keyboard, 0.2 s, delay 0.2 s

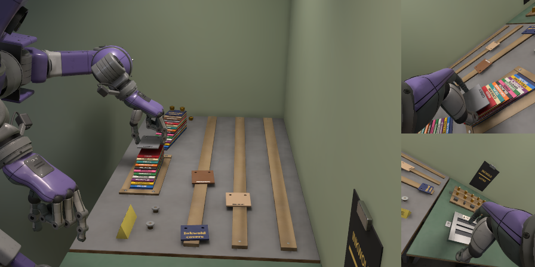R -239 436 702, 0 100 0, 94 0 -35, 49, tips 15 3 125, 15 90 125, 6 44 74, -10 40 66. L -139 483 1236, 2 100 1, -100 2 7, 35, tips 15 -13 124, 15 -81 126, 6 -45 63, -10 -43 55. Base. Camera 558, 0 35 94, 100 0 0

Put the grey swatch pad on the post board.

R> x1 L> f9 s1 x15
